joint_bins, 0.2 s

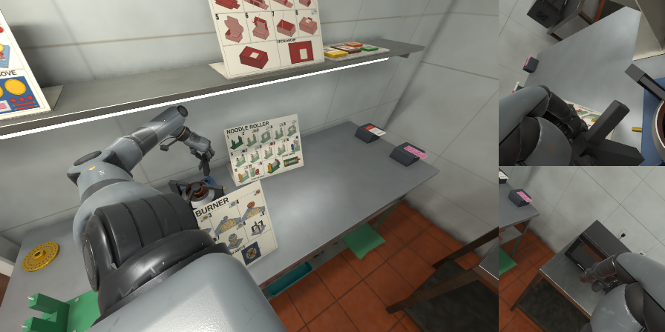R joints 45 99 -13 100 -85 83 -159, 510 -330 586, 0 0 -100, 100 0 0, 96, tips 17 -13 122, 29 106 123, 6 107 125, -18 107 121. L joints -27 69 30 68 109 -69 -96, 315 727 203, 17 21 -96, -73 68 2, 14, tips 17 -32 123, 25 -62 124, 6 -62 125, -13 -41 60. Torso joints 858. Base. Head 54 43. Camera 98 68 768, 43 60 -68, 81 -58 0

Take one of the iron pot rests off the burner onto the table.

126 130 129 128 130 127 127 255 128 128 128 128 128 128 128 128 128 128 128 128 121 129 127 157 122 141 155 0 128 128 128 128 128 128 128 128 128 128 128 127 128 128 128 128 128 128
